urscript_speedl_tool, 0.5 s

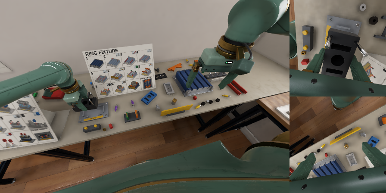R 221 253 247, 0 100 0, -100 0 4, 110. L -321 439 285, 0 100 -1, -19 1 98, 56. Base. Camera 550, 0 80 61, 100 0 0

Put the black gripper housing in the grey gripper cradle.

speedl(in_tool([0.000, 0.000, 0.000, 0.00, 0.00, 0.00]), a=5) # right
rq_move(0) # right
speedl(in_tool([-0.002, 0.005, 0.080, 0.01, 0.00, -0.10]), a=5) # left
rq_move(149) # left
set_base([0.000, 0.000, 0.000])
